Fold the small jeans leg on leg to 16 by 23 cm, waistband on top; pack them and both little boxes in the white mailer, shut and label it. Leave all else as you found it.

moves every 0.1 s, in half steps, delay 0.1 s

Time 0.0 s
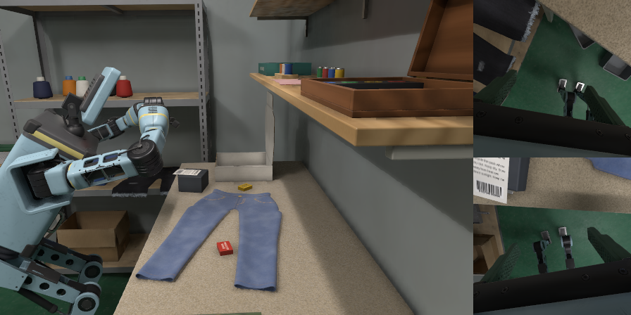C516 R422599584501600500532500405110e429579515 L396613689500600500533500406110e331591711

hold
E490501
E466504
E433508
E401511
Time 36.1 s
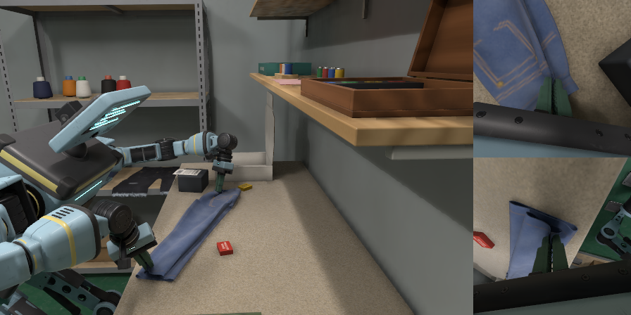C516 R444638451523588542412538470004e388590365 L482639593481594473452514586004e421602630

hold
hold
hold
hold
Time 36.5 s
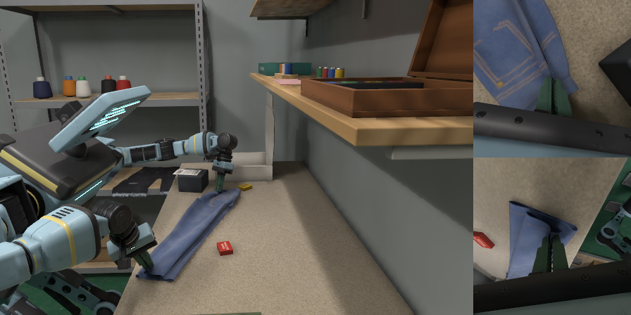C516 R444638451523588542412537470004e388590365 L482639593480594473452514586004e421602630

hold
R498498498500500500514 L500500502500500500515
R496496496500500500516 L498498504
R496494498 L498496504
R496494500500500500510 L498496502500500500511
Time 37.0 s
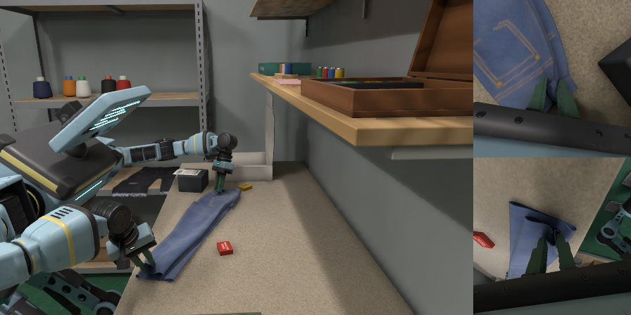C516 R444637451523588542412538470020e387590364 L481639593480594473452514586019e420602630

R496494498 L498498504
R496494498500500500510 L498498504500500500509
R496494498 L498498504
R494494498 L496496504
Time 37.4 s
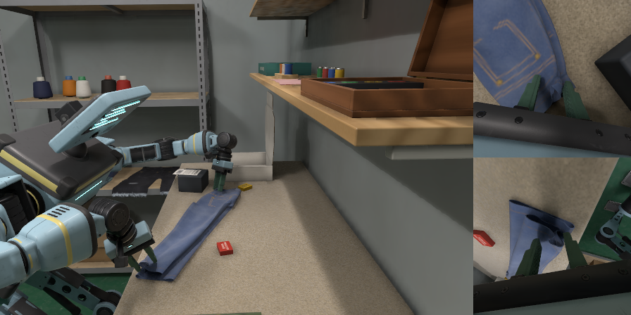C516 R443636450523588542412538470041e386590364 L481638594480594473452514586040e420602630

R488492495 L495492510
R477488492500500500504 L491488517500500500504
R471478490 L487478521
R473472488498498502504 L490470523502498500504
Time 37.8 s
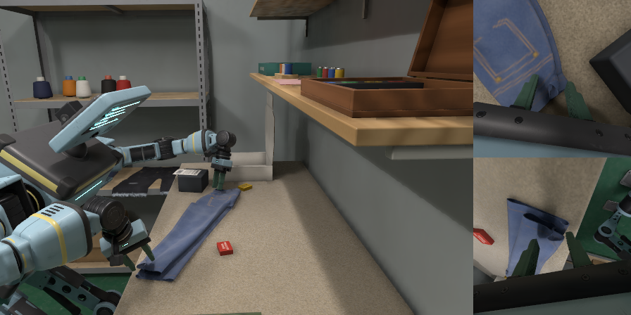C516 R440634449523588542412538470044e383590363 L480636596480594473452514586044e419601632

R489474481490490505500 L505470518506488498500
R506478472482482507504 L521472515510476497504
R514480469479478510500 L527472512510470497500
R514478469479476510504 L527474512510468497504
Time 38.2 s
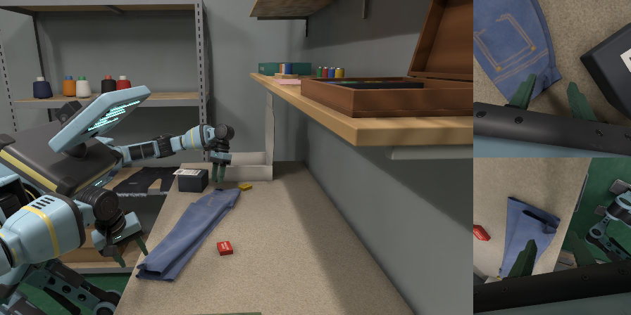C516 R437628445518591537414533462052e382588363 L481630600484596476444512582052e418599632

R514476469478476508500e531474518 L527474512512468497500
R514478467478478508504e527474516 L529472512512470497504
R514478467478478508500e527478516 L529472512512470497500
R514480469478480508500e527480516 L525474510512472497500
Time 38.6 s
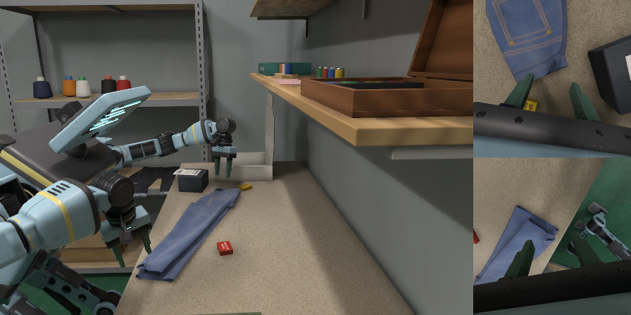C516 R440623438506597524421519442060e389583366 L487624603492598480426507567060e421596630

R509488481486488505500 L515486507508482497500
R502496494 L504496504
hold
R500500500500500500500
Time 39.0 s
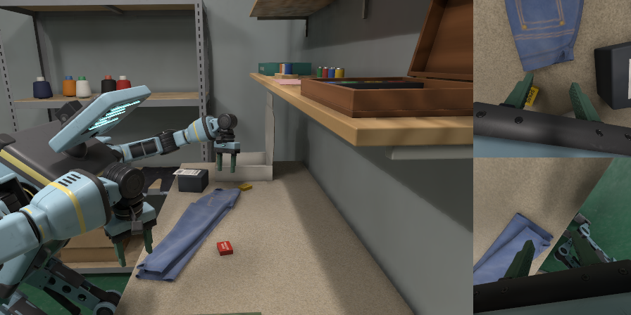C516 R442620433501599514426510433060e392580368 L490620605496599485417505556060e423593628

L500500498500498500500
R502502504500496500500 L500502498500490500500
R502506506500494498500 L500504496500482502500
R505506508500494498500 L502504496500476504500
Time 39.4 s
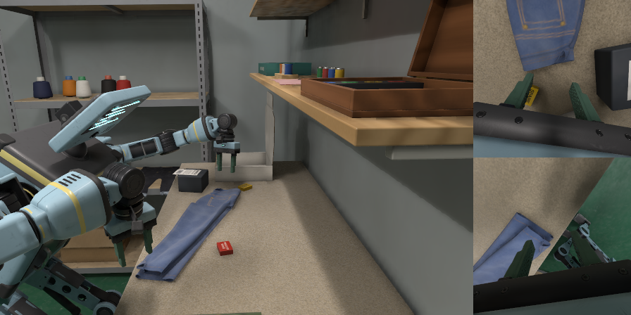C516 R442620434500599514427510432060e393580368 L490620605496599485415505553060e422593628

R505506508498492500500 L502502496502474504500
R505506508498492500500 L500504496502474502500
R503508508500492498503 L500504496502474502500e494498504
R503508508500492498500 L500504496500472504500
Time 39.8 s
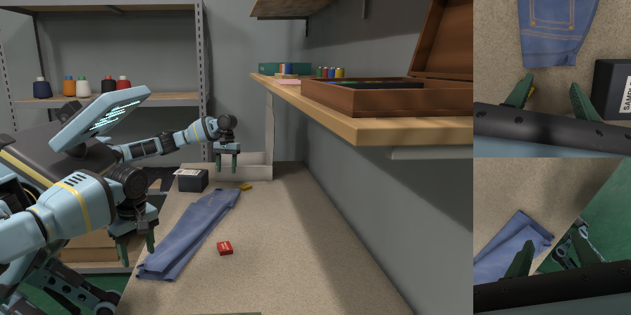C516 R443622435500599513431510428060e395580370 L490621604497599486407502536060e422594628

R505506508500492498496 L502502494500472504500
R507506510500492498500 L502504496502470504500
R505508510498490498497 L500504496502468504503
R505508510498490498500 L500504494502468504500
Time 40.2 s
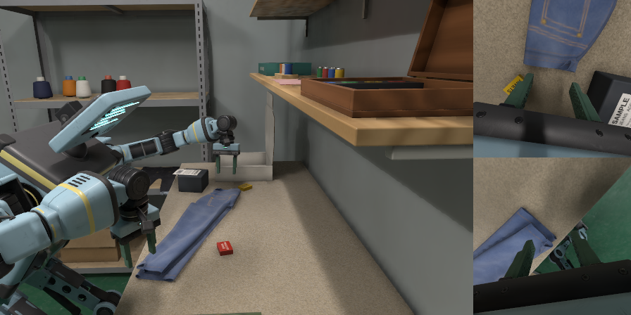C516 R444623437501599513436511424059e397581370 L491622603497599486401499515060e422594629

R505508510500490498500 L500504494502466504500
R505508510500490500500 L502504494502466504495
R505508510498490500500 L502504496502464504500
R505510510498490498500 L500506494502464504500e496498502
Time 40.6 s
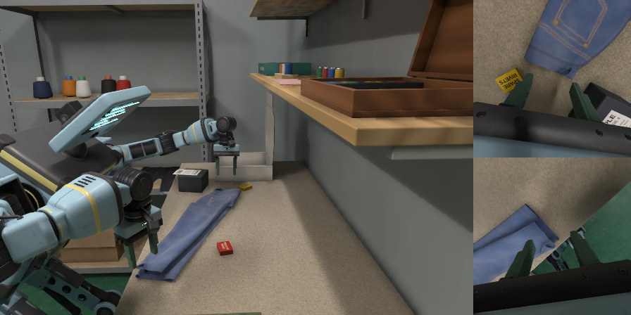C516 R445625439501599512442510419058e399581372 L491623601498599487401496488057e422595629

R505510510500488498503 L500506494502464504500
R505508510500488498500 L500504494500464504500
R507508512498490498495 L500504494500464504500
R507508512498490498500 L500504496502464504503
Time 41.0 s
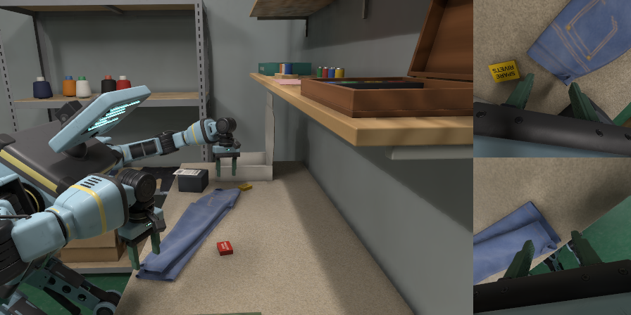C516 R446627441501599511449510414061e401581373 L491624600499599488408494461058e422594629

R505510512500490498500 L500506496502464504500
R505508510500490498500 L500506494502466504500
R505508510498490498500 L502504494502466504495
R505508510498490498500e509494507 L502504494502468504500
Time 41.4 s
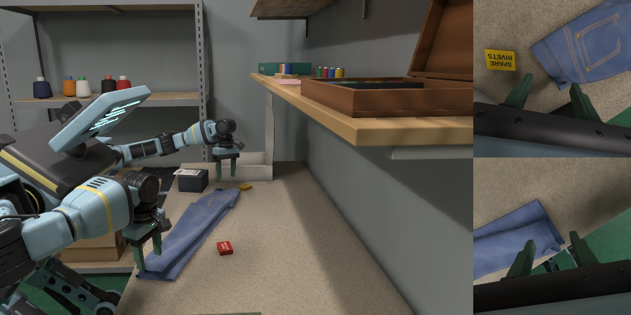C516 R447629444501599510456510411056e404582375 L491625599499599489422492437061e422595629

R505508510500490498500 L500504494502468504500e500494500
R505506508500492500500 L500504496500470504500
R505506508500492500503 L500502496500470504500
R505506510500490498500 L500504496502472504500
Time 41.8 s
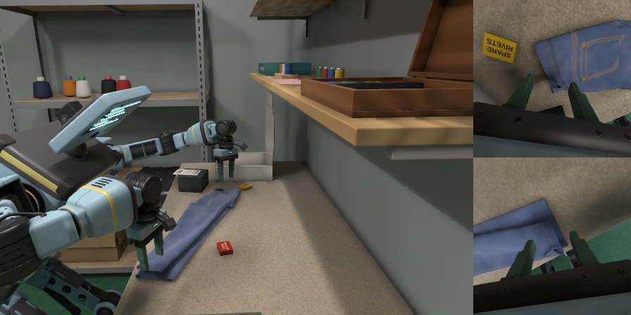C516 R448631446502600509463509408056e406582377 L491626598499600490440491420056e423595628

R505508508500492498500 L500504496502474502503
R503508508498492498496 L500502496500474502500
R503506508498492498495 L500502496500474502495
R503506508500492500500 L502504496502476504500
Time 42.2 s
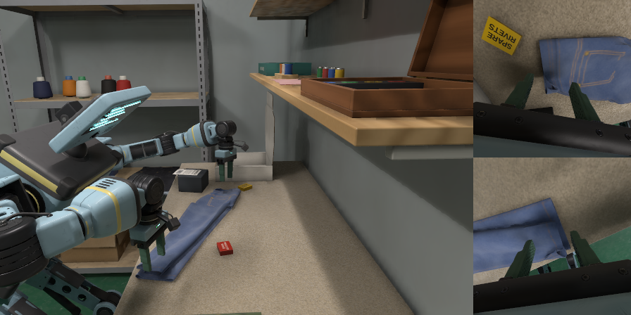C516 R449632448502600509469509405055e408582378 L491627597498600491459491409059e423595628

R504506506500494500500 L502504496502478504500
L500502498500486502500
hold
hold
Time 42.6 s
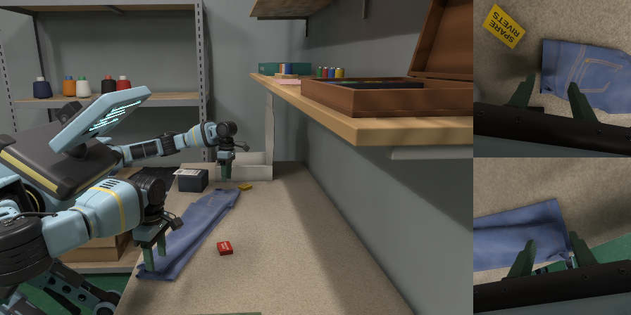C516 R450633449502600508473509404054e409582379 L491627596498600492474491404054e424595627

R500500500
hold
hold
R500508500
R500516500
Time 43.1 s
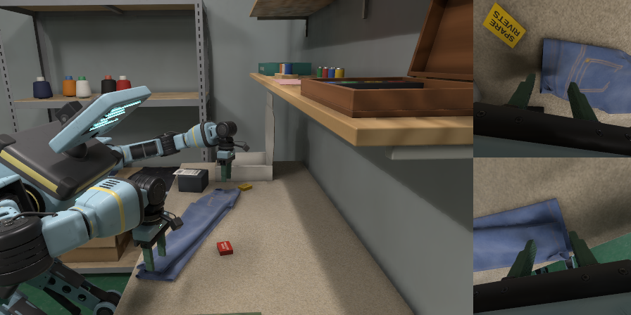C516 R450634449502600508473509404054e409582379 L491627596498600491474491404054e424595627

R500522500
R500524500
R498526500
R498526500
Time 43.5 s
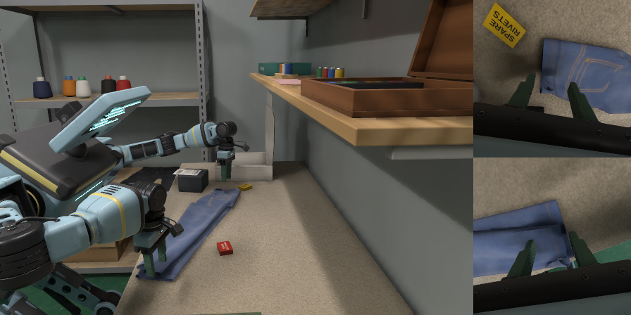C516 R450639449502600508473509404054e410585379 L491627596498600491474491404054e424595627

R500524500
R500520500e500500500
Re500498500
R500508500
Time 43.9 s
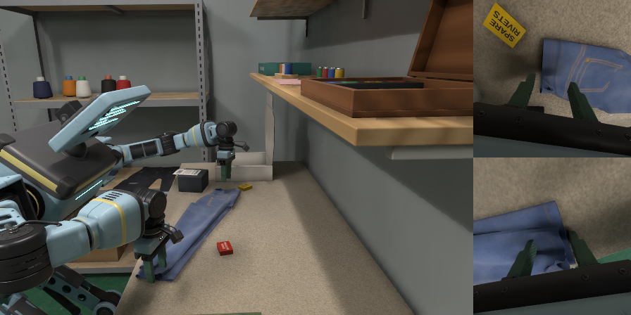C516 R450642449502600508473509404054e410586379 L491627596498600491474491404054e424595627

hold
hold
R500506502502500500493
R502506506504500500490
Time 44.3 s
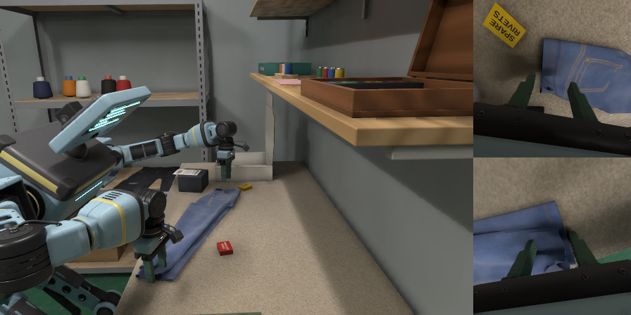C516 R450642449503600508473508404055e410586379 L491627596498600491474491404054e424596627

R503506508504500500490
R503506508504498500490
R503506510506498500500
R503506508506500500490
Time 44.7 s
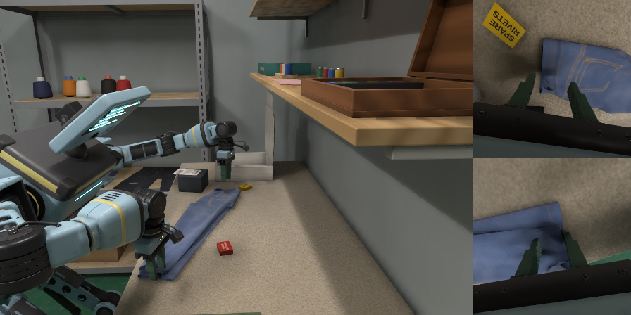C516 R450642450503599511474511404036e410586378 L491627596498600492474491404054e424596627

R503506510506500500500
R501504508506500500490
R503504508510500497490
R502506506510500497493
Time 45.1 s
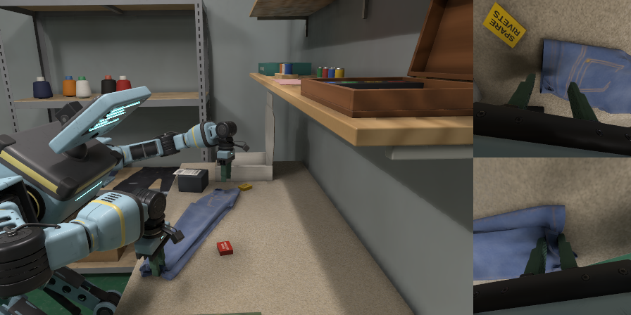C516 R451642452504599515474516405020e409587378 L491627596498600491474491404054e424596627

R500504506510500497500
R500506506510500497500
R500506506508500499494
hold
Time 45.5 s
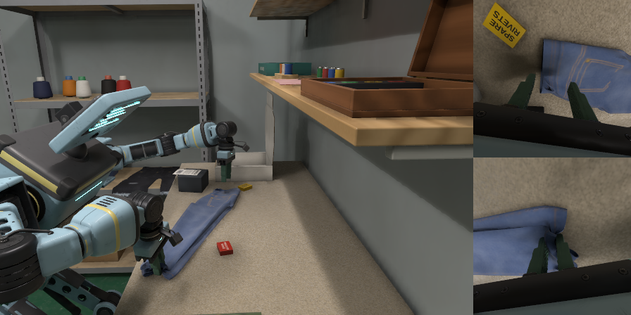C516 R451642453507597523474524406012e407589376 L491627596498600491474491404054e424596627

hold
hold
R500506500500500500495
hold
R498510498
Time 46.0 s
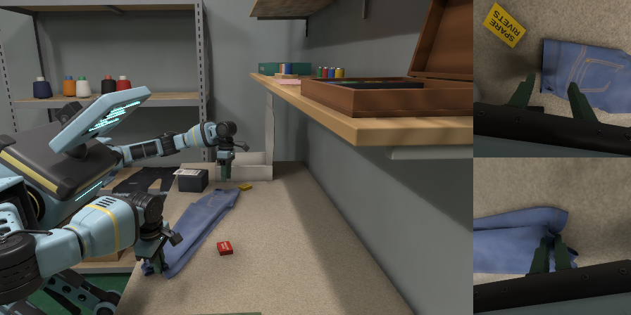C516 R451642453507597524474525407009e406589375 L491627596498600491474491404054e424596627

hold
hold
hold
R500492498
R500476502500500502500
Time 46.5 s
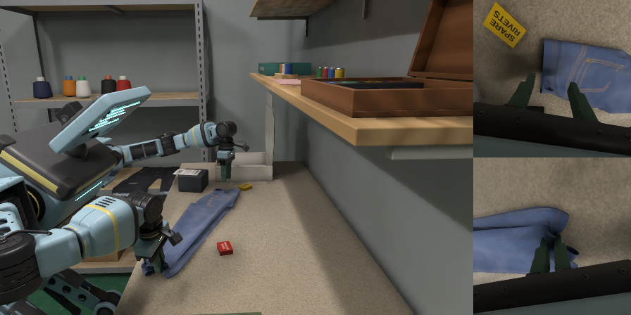C516 R451642454507597524474525407009e406589375 L491627596498600491474491404054e424596627

R502462506504500500500
R503456510506500498500e498478502
R503454514
R505454518504500500500
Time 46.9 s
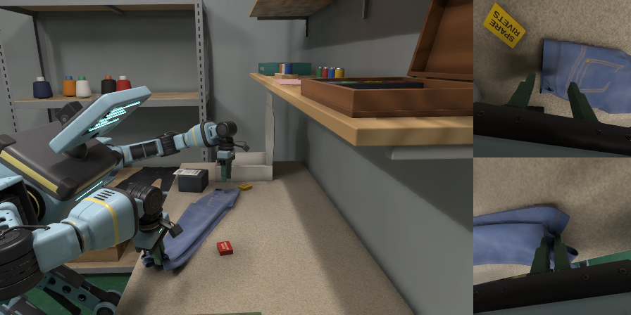C516 R452634455508596527474528407008e406586376 L491627596498600491474491404054e424595627

R507456520500500502500
R508454524496500500500
R506458528494500500500
R506460532
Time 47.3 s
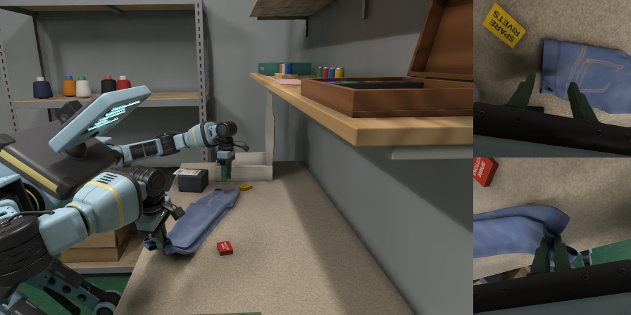C516 R453624459507596526474527407008e410582379 L491627596498600492474491404054e424595627

R508466532496500502500
R508470532494500502500
R508474534e523472537
R508478532496500500500
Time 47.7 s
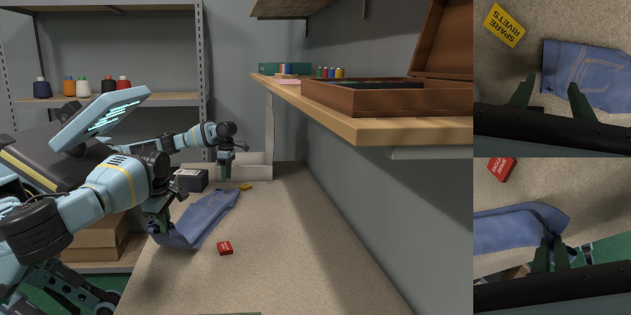C516 R455617466506597523474523406008e416576387 L491627596498600492474491404054e424595627

R505486518
hold
hold
hold
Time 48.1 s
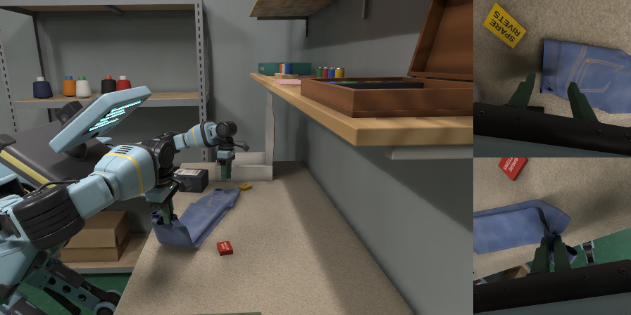C516 R456613470506598521474521406008e418573391 L491627596498600491474491404054e424595627

hold
hold
Re504514498
Re508526497
Re510528501
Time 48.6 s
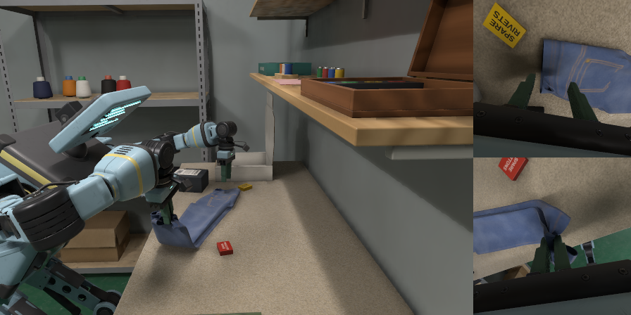C516 R456613470506598521474522406008e419574391 L491627596498600491474491404054e424595627

R501496508
R506490524498498500500
R508484535496500500500
R509486539494500502500
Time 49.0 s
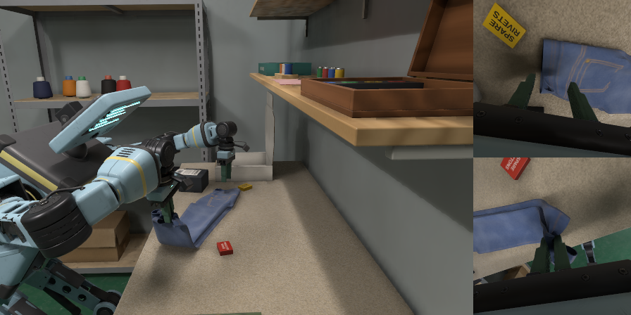C516 R456612473506598521474521406008e421577394 L491627596498600492474491404054e424596627

R509488539494500502500
R511490539496500500500
R511490541496500500500
R511492545494500500500
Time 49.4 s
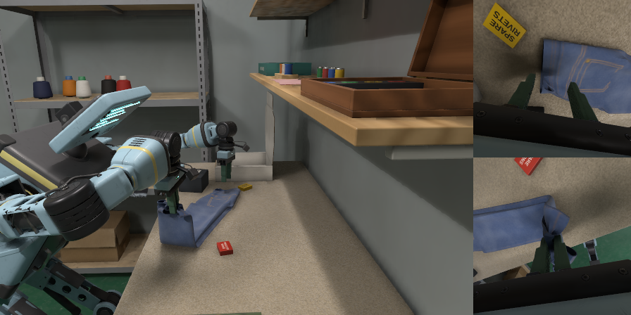C516 R458610481504599517474517405008e427574403 L491627596498600492474491404054e424596627

R511496549494500500500
R512500551494500500500
R512504551494500500500
R512508553496500500500
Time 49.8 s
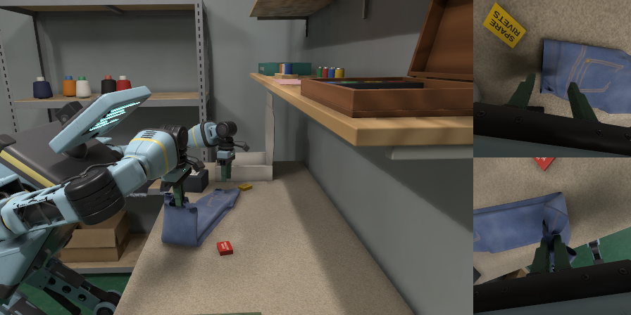C516 R461609492503599512474513404008e431571416 L491627596498600492474491404054e424596627

R514514555496500502500
R514518557496500502500
R512520555494500500500
R512522551494500500500
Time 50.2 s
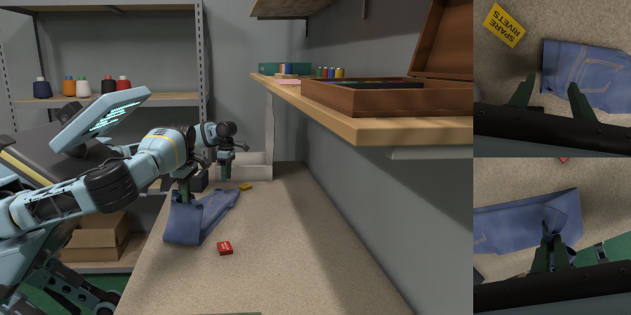C516 R464611504502600509474509404008e435572430 L491627596498600492474491404054e424596627

R511526547496500500500
R509530543496500500500
R509534539494500500500e502508552
R509538537e501510546
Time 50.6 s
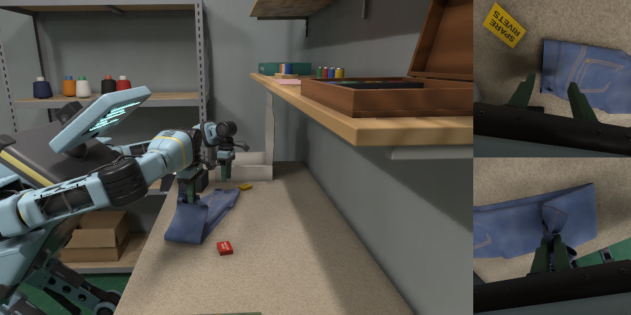C516 R467617515501600504473504404008e436574442 L491627596498600492474491404054e424596627

R506538534496500500500
R506538528496500500500
R504538526
R504536524
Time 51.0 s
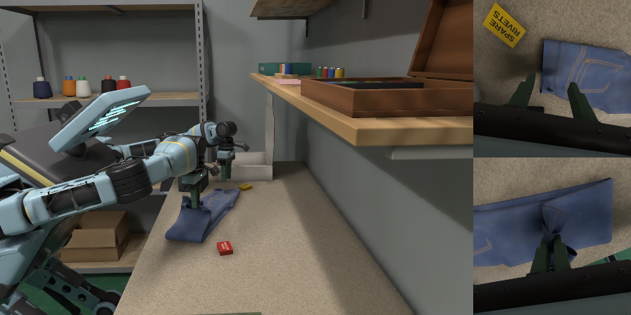C516 R468626522500600500473501404008e437577452 L491627596498600492474491404054e424595627

R503536520500500500500
R505536518
R503528514
R500514506
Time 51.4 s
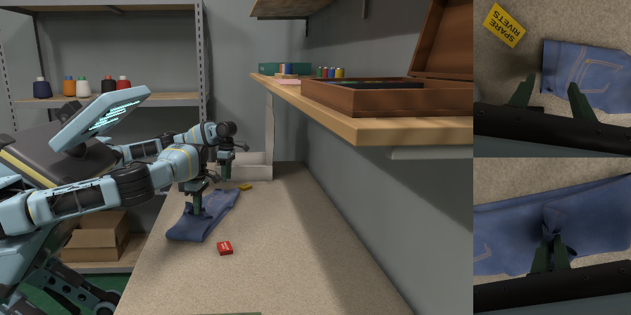C516 R469634527500600500473500404008e437582457 L491627596498600492474491404054e424595627

hold
hold
hold
R500500504502500500506
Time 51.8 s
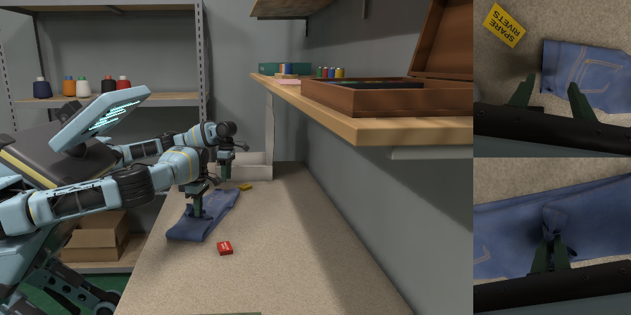C516 R469636528500600500473500404008e437583458 L491627596498600491474491404054e424595627

R502500506506500500518
R503498508510500497500
R503498510512500497508
R503500512514500497500
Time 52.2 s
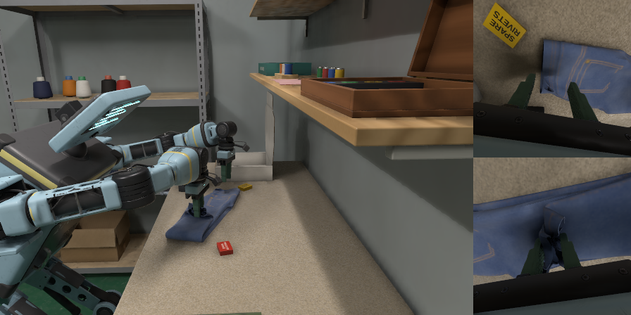C516 R470635529502600506474506404033e437583457 L491627596498600491474491404054e424595627

R503500514516500495500
R505498520518500495500
R508498526520500495500
R508498534522500494500
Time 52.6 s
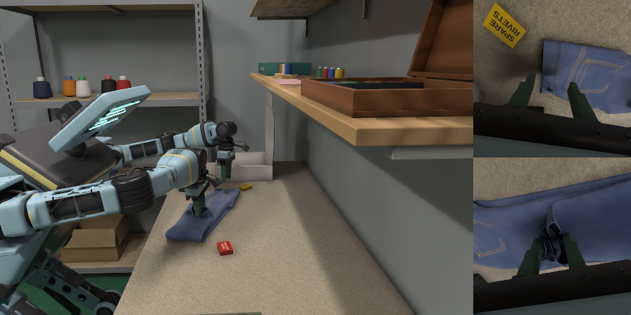C516 R471635533505598518474519405034e438585453 L491627596498600491474491404054e424595627

R509500537524500494500
R511500537524500494500
R511496537522500494500
R508494535518500495500
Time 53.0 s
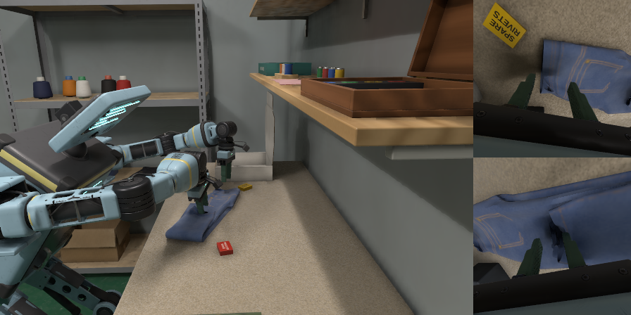C516 R473635541509593534475536410034e439588451 L491627596498600491474491404054e424595627

R506488530514500497500
R506468522
R505448510
R497434488494500500500
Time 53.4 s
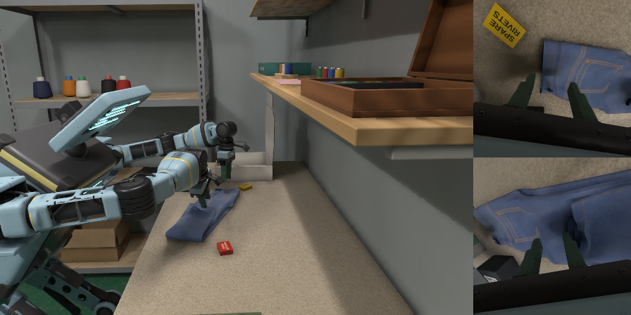C516 R475630547511590542476543413034e438589453 L491627596498600492474491404054e424595627

R492434465486500503503
R486456439486500503500
R482486421488500503503
R480498411490500505500e503486424
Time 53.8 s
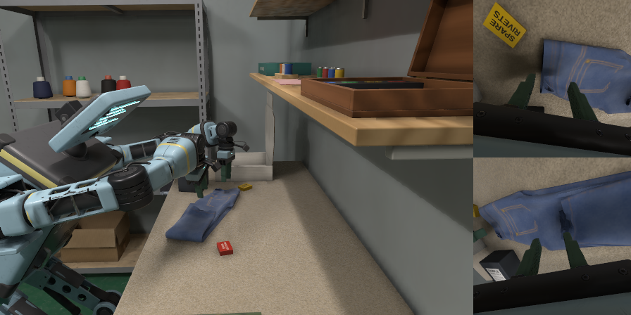C516 R472618537510593534475536410041e438581450 L491627596498600491474491404054e424595627

R478500411490500505504e497486424
R480500413490500503500
R480502413490500503503 L500500500
R480500411490500503500
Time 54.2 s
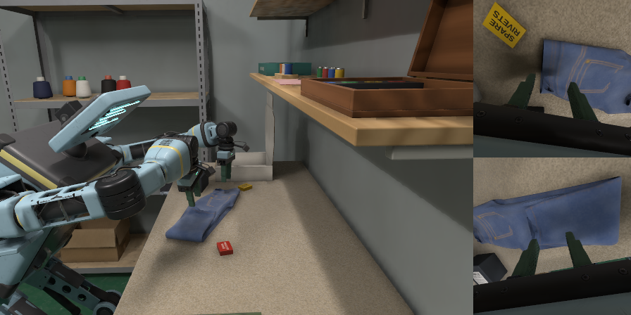C516 R467618518508596528475529408048e437578433 L491627596498600491474491404054e424595627

R480500411490500503503
R480500411490500505500
R478500413490500505503
R478500413490500503500e473494432
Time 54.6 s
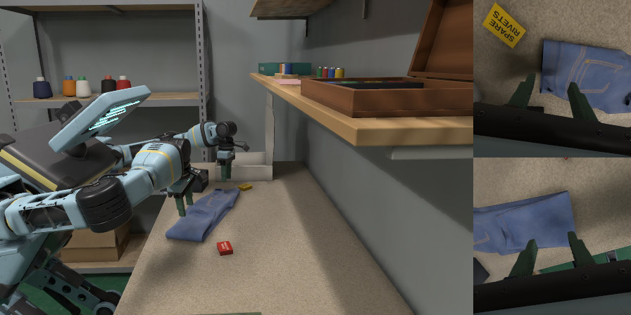C516 R463618498506598521474522406054e434578417 L491627596498600491474491404054e424595627

R480498413492500503504e469490434
R480498413490500505500
R480498413490498503503
R480500413490498503500
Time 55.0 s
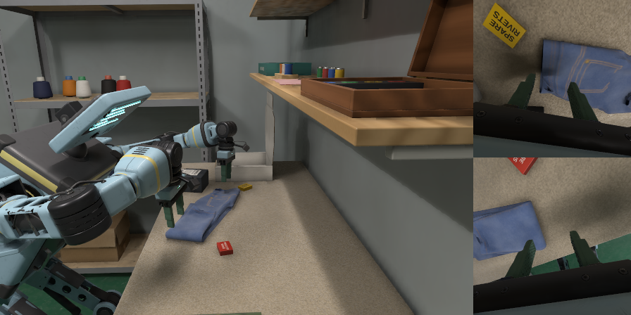C516 R458618479504599514474515405061e427577403 L491627596498600491474491404054e424595627

R480498419492500503500
R489498451494500502500
R497500484
hold
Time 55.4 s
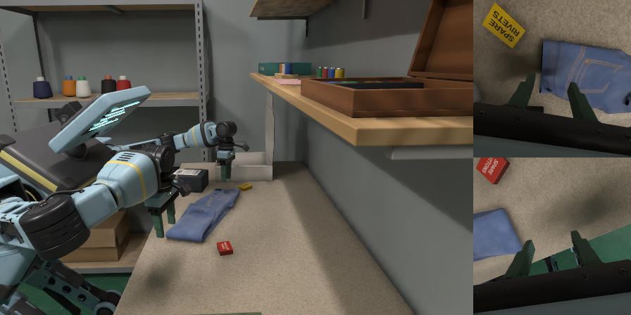C516 R454617465503599510474510404061e420578392 L491627596498600492474491404054e424596627

hold
hold
hold
L500512498
L500522498
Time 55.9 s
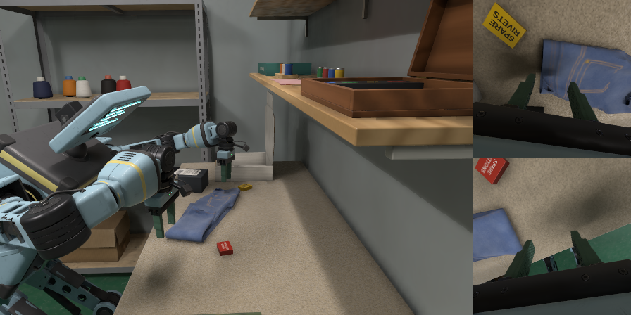C516 R454618465503600510474510404061e421578392 L491627596498600492474491404054e424595627

L500528498
L502532498
L502536498
L500534498
